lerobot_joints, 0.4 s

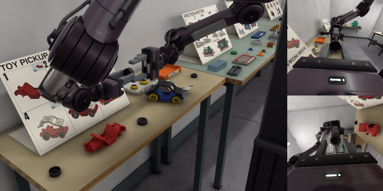R joints 13 28 -42 72 -58 39 85, 376 21 199, -1 100 0, 0 0 -100, 54. L joints 15 38 -46 72 -57 49 -4, 375 58 196, 0 -100 0, -100 0 0, 36. Torso joints 916. Base. Camera -191 672 536, 56 -70 -45, -78 -62 -2
{"right_j1.pos": 13.1, "right_j2.pos": 27.5, "right_j3.pos": -41.8, "right_j4.pos": 71.8, "right_j5.pos": -58.3, "right_j6.pos": 38.8, "right_j7.pos": 85.2, "right_grip.pos": 49, "left_j1.pos": 14.8, "left_j2.pos": 38.4, "left_j3.pos": -46.2, "left_j4.pos": 72.4, "left_j5.pos": -56.5, "left_j6.pos": 49.4, "left_j7.pos": -3.6, "left_grip.pos": 33, "t1.pos": 916.4, "forward.pos": 0.0, "left.pos": 0.0, "turn_left.pos": 0.0}

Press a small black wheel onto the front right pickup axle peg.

{"right_j1.pos": 12.5, "right_j2.pos": 26.2, "right_j3.pos": -41.6, "right_j4.pos": 72.0, "right_j5.pos": -57.1, "right_j6.pos": 37.4, "right_j7.pos": 85.7, "right_grip.pos": 18, "left_j1.pos": 14.8, "left_j2.pos": 38.3, "left_j3.pos": -46.2, "left_j4.pos": 72.4, "left_j5.pos": -56.5, "left_j6.pos": 49.4, "left_j7.pos": -3.6, "left_grip.pos": 18, "t1.pos": 916.4, "forward.pos": -0.2, "left.pos": 0.0, "turn_left.pos": 0.0}
